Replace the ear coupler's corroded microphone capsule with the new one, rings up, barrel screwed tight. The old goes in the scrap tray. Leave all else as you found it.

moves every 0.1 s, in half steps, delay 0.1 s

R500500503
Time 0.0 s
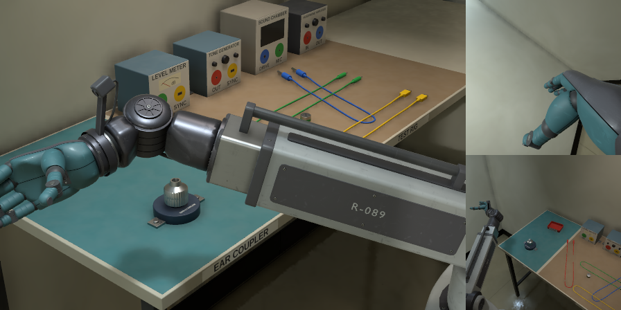C528 R430613435478501402406525522093t515490622i521603619m504605623r487605619l472601598e492615473

B498497500
B491488500
B483476500
B475465500
B470457500
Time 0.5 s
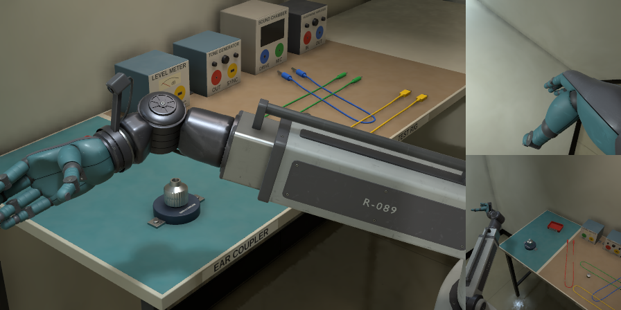C528 R435614438478502402406526522093t515490622i521603619m504605623r487605619l472601598e497615476

R501498501 B467453500
B467453500
B469456500
B474463500
B481474500
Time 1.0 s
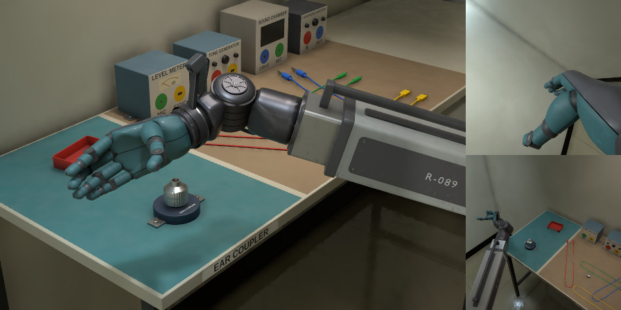C528 R461613455478501402406525522093t515490622i521603619m504605623r487605619l472601598e521615492

B490486500
hold
hold
hold
hold
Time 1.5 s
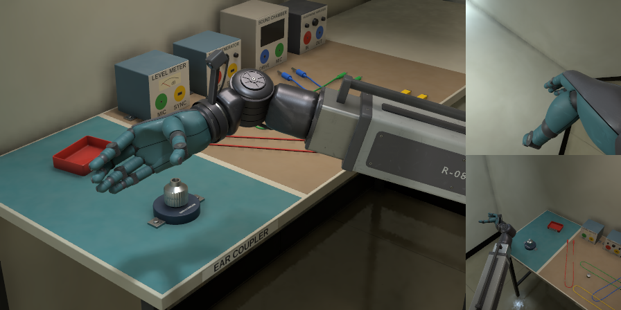C528 R466614459478502402406525522093t515490622i521603619m504605623r487605619l472601598e528615497

hold
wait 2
Rm500499500
Ri498500500m500485501r500493502l500498501
Ri496500500m500461494r500464501l501481507
Ri495500500m501442477r501442485l504457503
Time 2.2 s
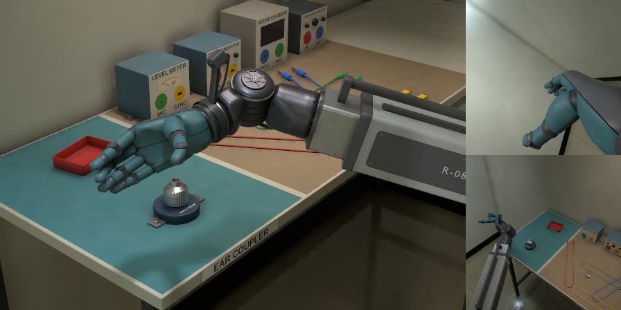C528 R466613459478501402406525522093t515490622i520603619m504596624r487601621l472600599e529615497

Rm502449466r503439464l509440482
Rm502471471r504462462l509452467
Rr503484472
Rm501497493r501496491l503493484
Rr500499494
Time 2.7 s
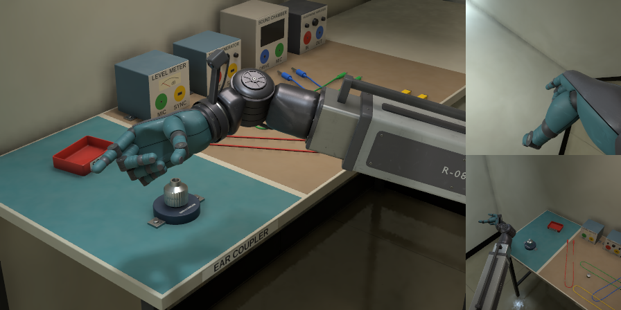C528 R466613459478501402406525522065t515490622i516603619m506537589r491532582l481534574e529615497

R501502507503502497500t500504500i499497501l501499498
R503504514508506494500t500508500i499494502
R503506523514512489500t500510500i499491503
R503510528521516484500t500511500i500490503
R504512533524520482500t500511500i500490502
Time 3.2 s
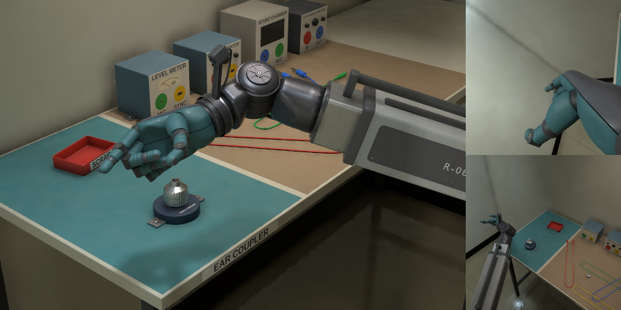C528 R467615462472510404409529529052t515499622i515596621m507536587r491532579l482532571e530613497

R506512534527520482500t500511500i500489502
R506512534527520482500t500505500i500499500
R504512533525520480500t501512499i501487501m500499498r500499497l501500498
R504512533525522480500t500496500i500499500m499500500r500499499l501500500
R503512534527522482500t500497500i500497500m500500501
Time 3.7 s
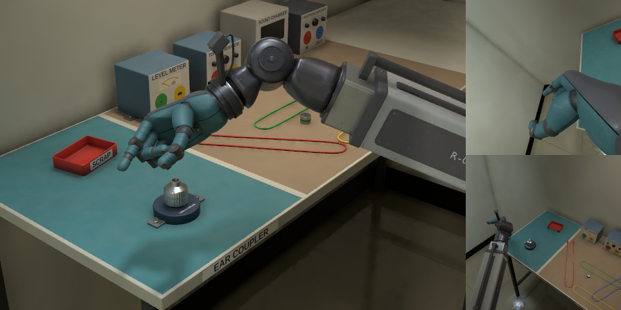C528 R468619470460537416422534552030t516514622i516582623m507536586r491531578l482532570e534604495

R503512534527520482500t499498500
R504512533525520480500
R503514534525520480500t500504500i500496500r500500499
R501514533527520482500i499500500
R501514530527520482500
